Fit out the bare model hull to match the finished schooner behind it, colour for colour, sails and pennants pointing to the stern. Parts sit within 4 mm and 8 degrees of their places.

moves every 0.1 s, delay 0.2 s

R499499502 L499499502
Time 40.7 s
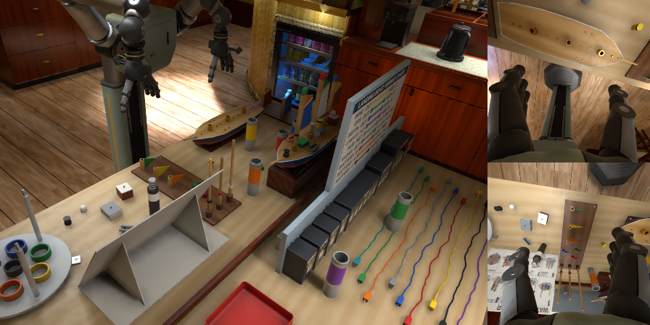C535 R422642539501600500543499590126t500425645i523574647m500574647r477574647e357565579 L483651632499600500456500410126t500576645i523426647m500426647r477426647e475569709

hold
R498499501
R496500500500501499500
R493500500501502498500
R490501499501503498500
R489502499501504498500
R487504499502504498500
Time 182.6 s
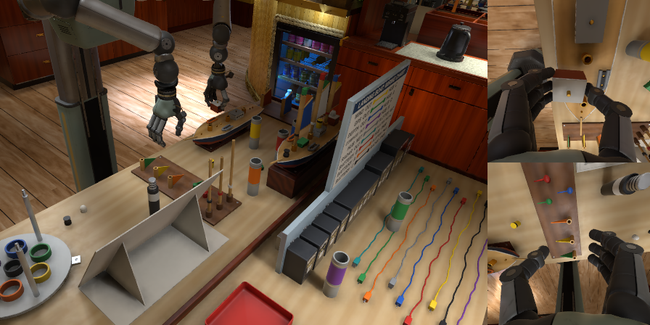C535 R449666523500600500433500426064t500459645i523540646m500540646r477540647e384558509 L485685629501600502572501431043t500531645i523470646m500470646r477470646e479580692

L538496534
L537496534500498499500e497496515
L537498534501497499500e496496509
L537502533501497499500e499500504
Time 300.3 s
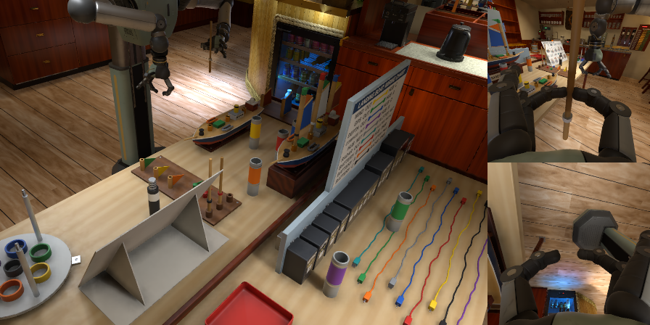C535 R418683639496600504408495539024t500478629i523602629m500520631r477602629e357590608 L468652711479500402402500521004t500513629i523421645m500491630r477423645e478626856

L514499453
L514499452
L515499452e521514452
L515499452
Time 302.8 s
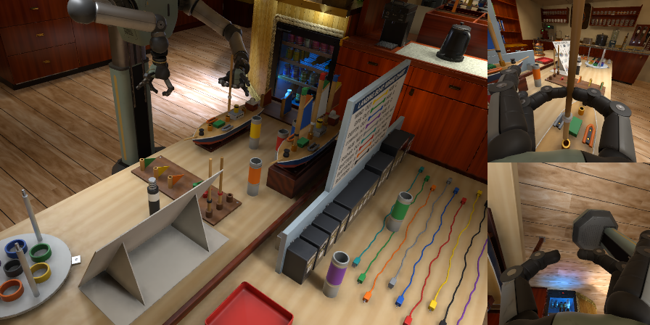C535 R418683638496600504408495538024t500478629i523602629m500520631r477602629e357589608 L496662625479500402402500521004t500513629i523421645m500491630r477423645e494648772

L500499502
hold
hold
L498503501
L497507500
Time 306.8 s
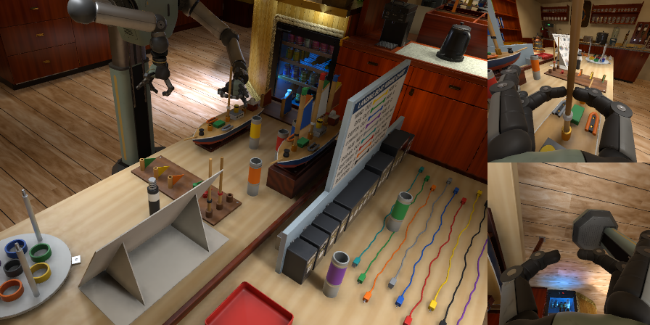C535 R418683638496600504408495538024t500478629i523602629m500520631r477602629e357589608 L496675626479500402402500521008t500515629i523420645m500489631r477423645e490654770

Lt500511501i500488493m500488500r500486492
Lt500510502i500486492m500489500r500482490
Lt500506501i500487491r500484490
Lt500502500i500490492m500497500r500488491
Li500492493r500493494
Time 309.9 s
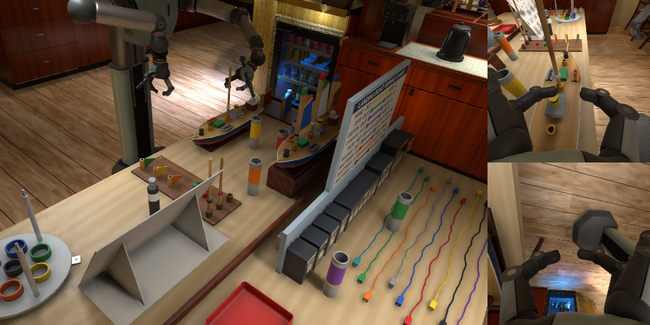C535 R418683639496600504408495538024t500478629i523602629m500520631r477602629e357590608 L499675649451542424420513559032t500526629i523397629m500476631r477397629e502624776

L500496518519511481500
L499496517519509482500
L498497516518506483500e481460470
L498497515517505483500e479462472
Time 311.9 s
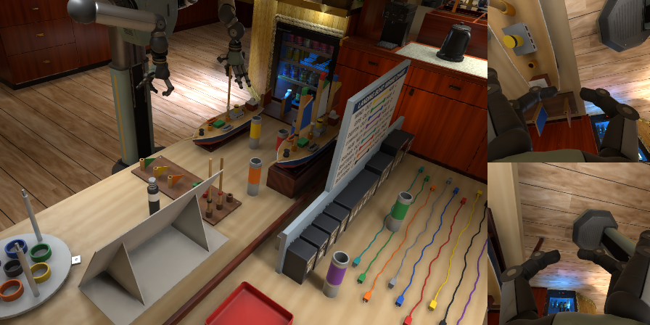C535 R418683638496600504408495538024t500478629i523602629m500520631r477602629e357589608 L498674671500600500444500583032t500526629i523397629m500476631r477397629e479577743

hold
L506500514
L513500528
L520499539
L522499545
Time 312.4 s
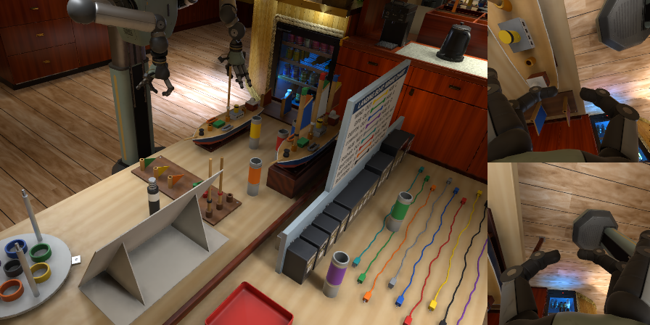C535 R418683638496600504408495538024t500478629i523602629m500520631r477602629e357589608 L500674674500600500444500583032t500526629i523397629m500476631r477397629e481577744

L523499548e521500538
L523499547e519502538
L523499547e515500537
L524499547
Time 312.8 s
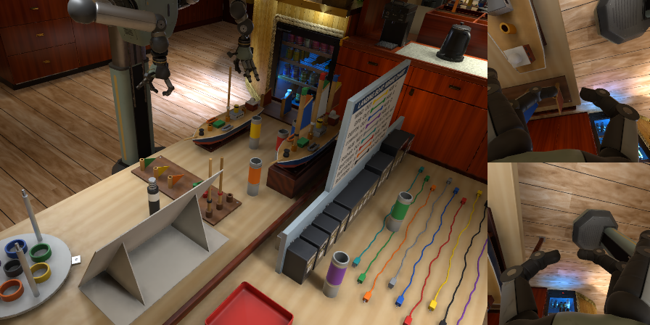C535 R418683639496600504408495538024t500478629i523602629m500520631r477602629e357590608 L510674694500600499444501583032t500526629i523397629m500476631r477397629e490575761

L524500547e513506537
L524500547e511508537
L524500547500500501500e507504534
L523499547
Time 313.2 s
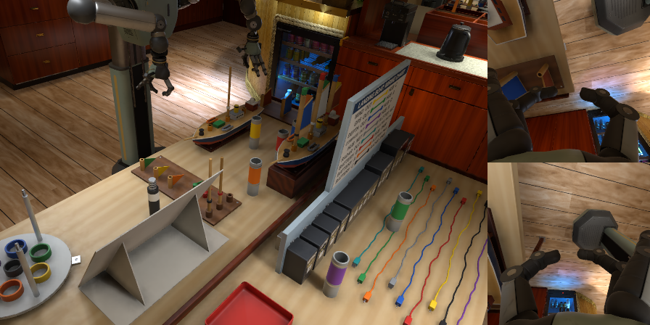C535 R418683638496600504408495538024t500478629i523602629m500520631r477602629e357590608 L520674713500600499444501583032t500526629i523397629m500476631r477397629e496575779

L522500546e505508532
L521504542e505512529
L516510532e504512518
L510514521
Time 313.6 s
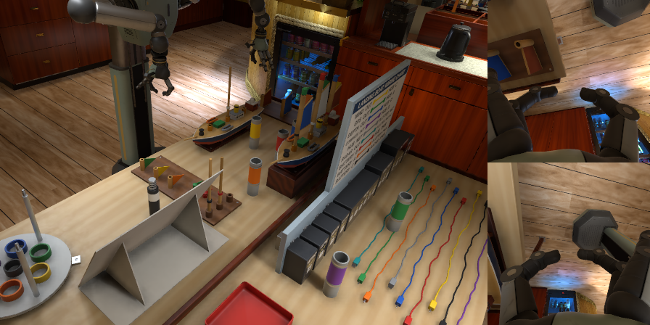C535 R418683639496600504408495538024t500478629i523602629m500520631r477602629e357590608 L530674731499600499444500583032t500526629i523397629m500476631r477397629e498577796

L504510510
hold
hold
hold
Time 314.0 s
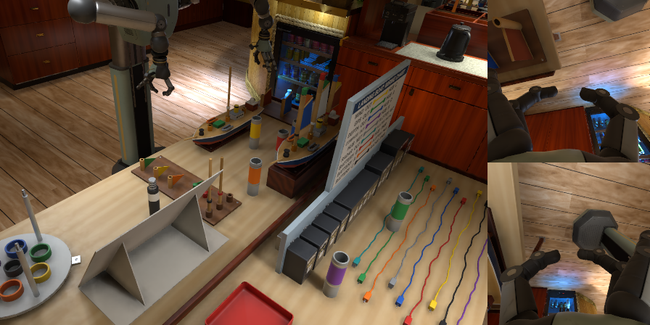C535 R418683639496600504408495539024t500478629i523602629m500520631r477602629e357590608 L535679741499600499444500583032t500526629i523397629m500476631r477397629e499581803

hold
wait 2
L500499500
hold
hold
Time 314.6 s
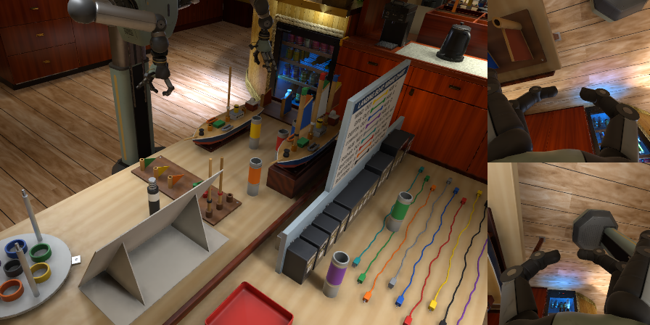C535 R418683639496600504408495538024t500478629i523602629m500520631r477602629e357590608 L535679741500600499444500583032t500526629i523397629m500476631r477397629e499581803

hold
R499498501 L499498501
R499493501e502493500 L499493501e501494496
R499486501e503486500 L499486501e501487496
R499480501e503480500 L499480501e501481497
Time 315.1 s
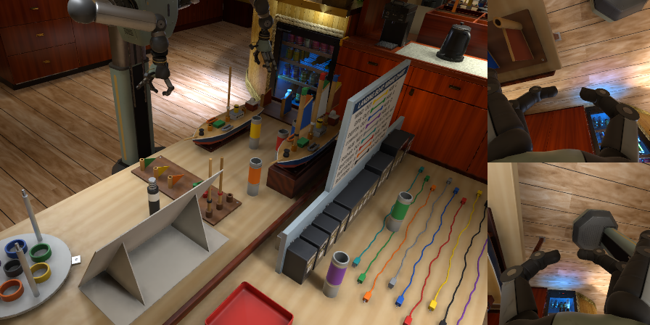C535 R418683639496600504408495538024t500478629i523602629m500520631r477602629e357590608 L535679741500600500444500583032t500526629i523397629m500476631r477397629e499581802

R499476501e502477500 L499476501e500479497
R500473501e501476501 L499472501e500477497
R499475501e502478500 L499475501e500479497
R499476500e502479500 L499477501e501480497
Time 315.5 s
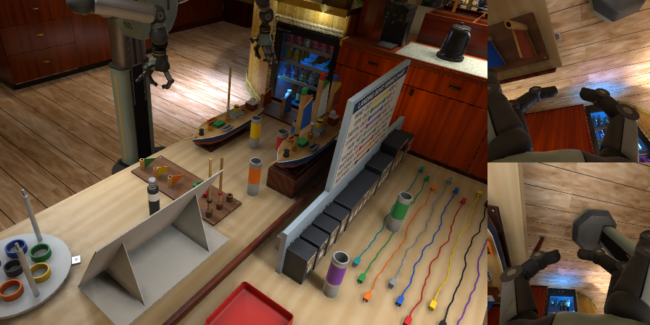C535 R418673639496600504408495539024t500478629i523602629m500520631r477602629e357582608 L535669741500600500444500583032t500526629i523397629m500476631r477397629e499573802

R499478500e502479500 L499479501e501480496
R500479501e503478500 L499479501e501480496
R500479501e503478500 L499478501e501480496
R499478501e502479500 L499478501e501480497
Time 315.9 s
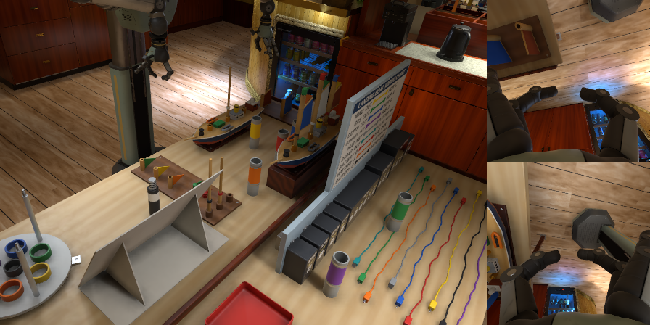C535 R418663639496600504408495538024t500478629i523602629m500520631r477602629e356572609 L535659741500600500444500583032t500526629i523397629m500476631r477397629e499563803

R499478501e502479500 L499478501e501480496
R499478501e502479500 L499478501e501480496
R499479501e503479500 L499479501e501481496
R499483501e503480500 L499483501e501482496
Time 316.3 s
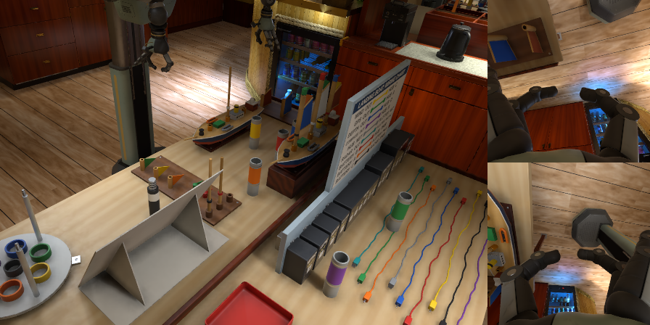C535 R418654639496600504408495538024t500478629i523602629m500520631r477602629e356563609 L535650741500600500444500583032t500526629i523397629m500476631r477397629e499554803

R499490501e504485500 L499490501e502487496
hold
hold
hold
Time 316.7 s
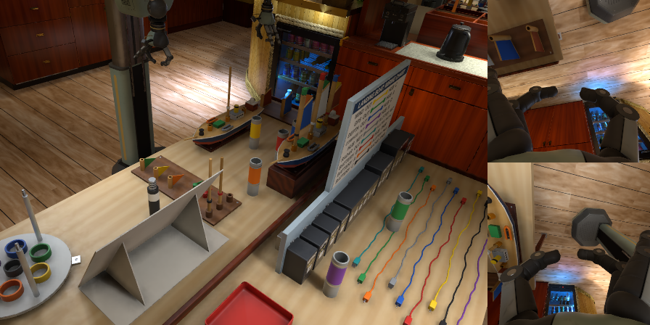C535 R418648639496600504408495538024t500478629i523602629m500520631r477602629e357555608 L535644741500600500444500583032t500526629i523397629m500476631r477397629e499546802

hold
R499498501
hold
B504496500
B510489500
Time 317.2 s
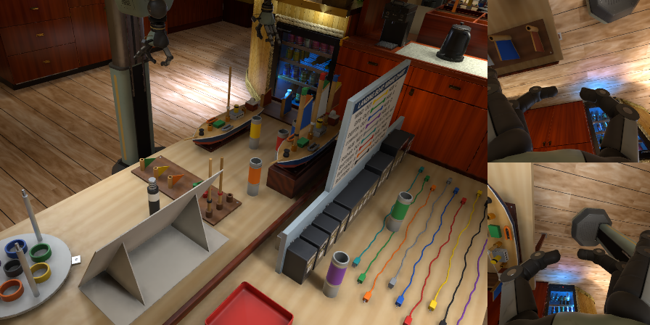C535 R418648639496600504408495538024t500478629i523602629m500520631r477602629e357554608 L535644741500600500444500583032t500526629i523397629m500476631r477397629e500546802

B516481500
B521475500
B526469500
L498498498 B531463500
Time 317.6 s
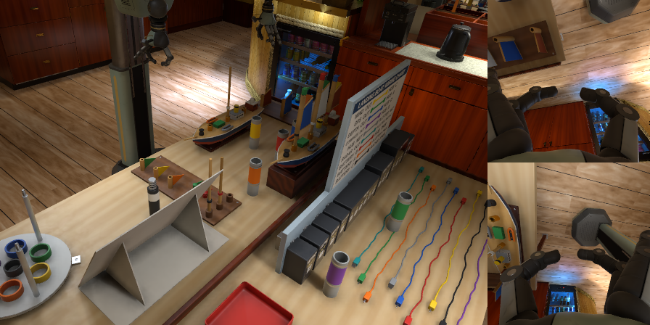C535 R419647634496600503408495538024t500478629i523602629m500520631r477602629e358554603 L536644736500600499444501583032t500526629i523397629m500476631r477397629e501546797

B536459500
B539455499
B542452499
B544449500
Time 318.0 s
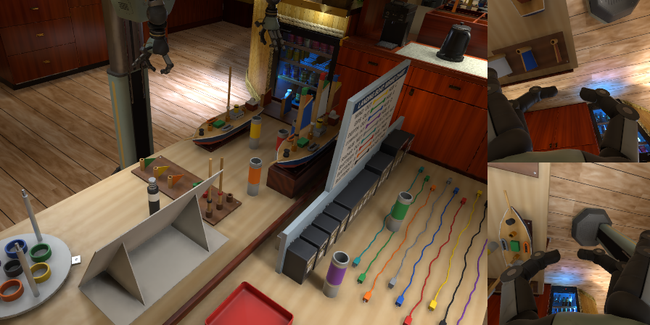C535 R423648613496600504408495539024t500478629i523602629m500520631r477602629e362554583 L540644715500600499444500583032t500526629i523397629m500476631r477397629e504546777

B544448500
B545447500
B545448499
B544449499
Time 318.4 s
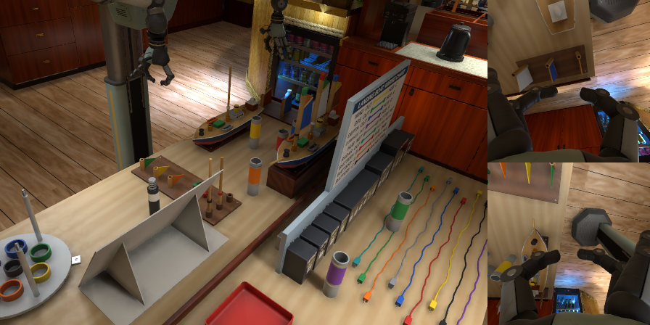C535 R427648588496600504408495539024t500478629i523602629m500520631r477602629e366554554 L544644690499600499444500583032t500526629i523397629m500476631r477397629e509546748

B542451500
B539455500
B536458500
B531464500
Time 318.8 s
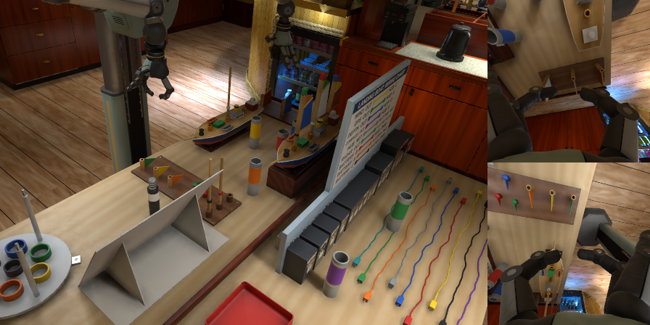C535 R433648555496600504408495539024t500478629i523602629m500520631r477602629e371554526 L550644657500600500444500583032t500526629i523397629m500476631r477397629e514546719

B526469500
B521475499
B516481500
B511488500
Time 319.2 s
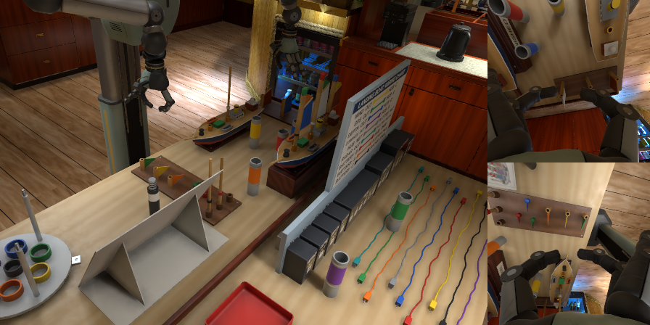C535 R436648534496600504408495539024t500478629i523602629m500520631r477602629e375554504 L553644635500600500444500583032t500526629i523397629m500476631r477397629e518546698

hold
hold
hold
hold
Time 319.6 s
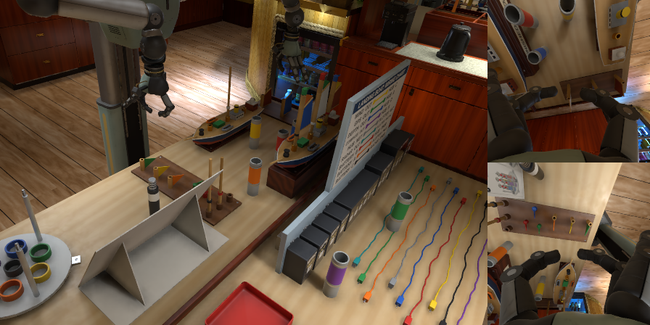C535 R438648526496600504408495539024t500478629i523602629m500520631r477602629e376554497 L555644628500600500444500583032t500526629i523397629m500476631r477397629e519546691

hold
hold
hold
hold
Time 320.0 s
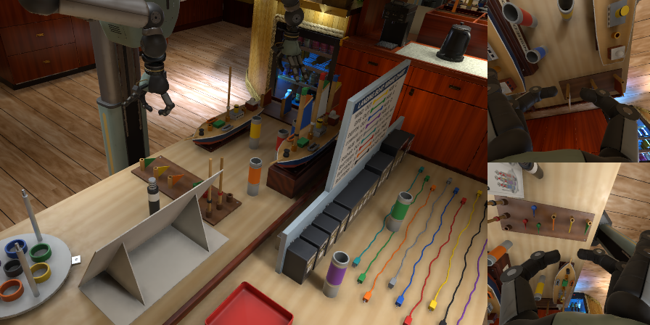C535 R438648528496600504408495539024t500478629i523602629m500520631r477602629e376554497 L555644629500600499444500583032t500526629i523397629m500476631r477397629e519546691

hold
hold
R510500493500508500500
R521502482499517499500
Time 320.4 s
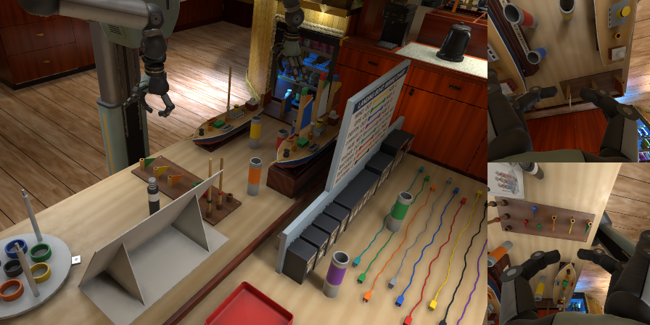C535 R438648527496600504408495539024t500478629i523602629m500520631r477602629e376554497 L555644628500600500444500583032t500526629i523397629m500476631r477397629e519546691

R530504475499523499500
R534505471499527499500
R536504470498528499500e529497503
R536503470498528499500
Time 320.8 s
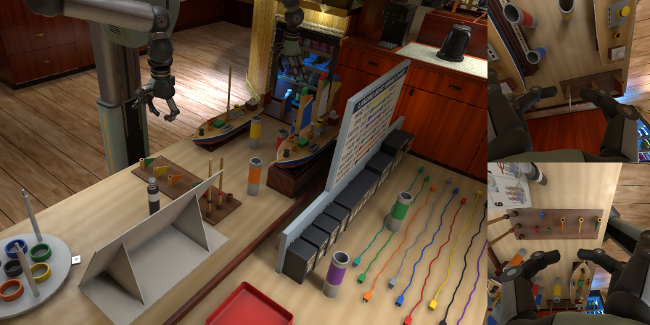C535 R446649520497600504418495558024t500478629i523602629m500520631r477602629e381555497 L555644629500600499444500583032t500526629i523397629m500476631r477397629e519546690

R536503471498528499500
R535504471498529500500
R536504470498529500500
R536504470498528499500
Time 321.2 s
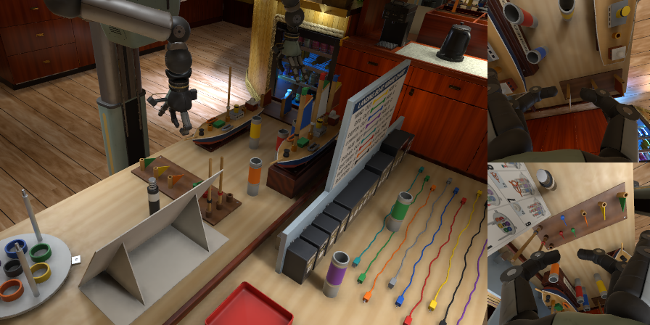C535 R463651507499600503450497587024t500478629i523602629m500520631r477602629e393555498 L555644629500600500444500583032t500526629i523397629m500476631r477397629e519546691

R535505471498527499500
R532507474498526500500
R524512481498520500500
R515516488498512499500
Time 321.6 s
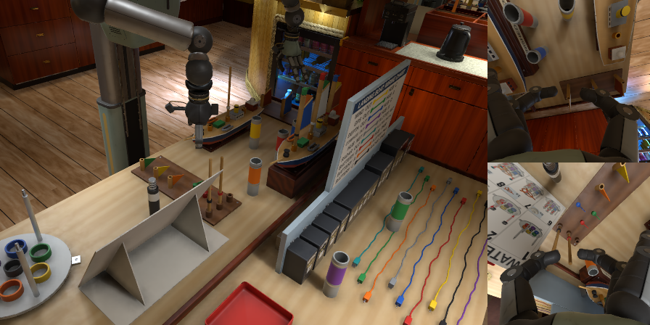C535 R479654493500600502491498600024t500478629i523602629m500520631r477602629e409558502 L555644629500600500444500583032t500526629i523397629m500476631r477397629e519546691

R506511494499506499500
hold
hold
hold
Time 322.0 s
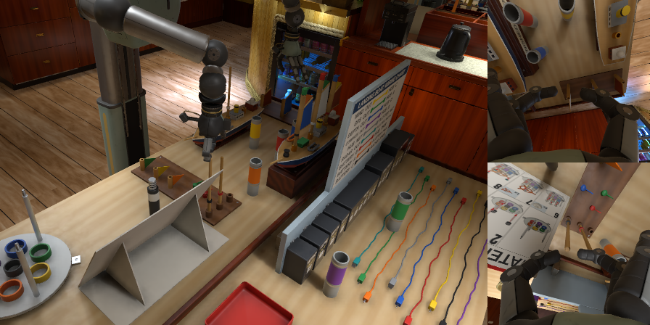C535 R487659487500600500512500599024t500478629i523602629m500520631r477602629e418563505 L555644629500600499444500583032t500526629i523397629m500476631r477397629e519546691

R500509500e508502504
R501519500499500500500e512509505
R500522500
R499522501
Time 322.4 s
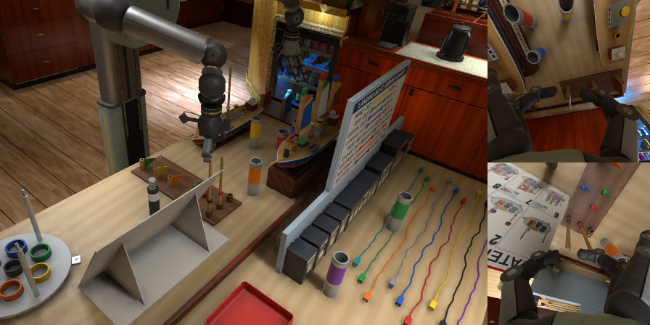C535 R487661487500600500513500599024t500478629i523602629m500520631r477602629e419564506 L555644629500600499444500583032t500526629i523397629m500476631r477397629e519546691

R498519501
R498514501
R499507501
R499502501
